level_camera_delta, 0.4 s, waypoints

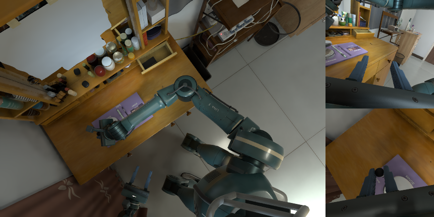R -283 1012 -11, -57 82 -7, -12 0 99, 19. L -77 986 -172, 35 10 93, 94 0 -35, 50. Base. Camera 1097, 1 99 10, 100 -1 0

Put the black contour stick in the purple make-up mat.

R501536500500500501490
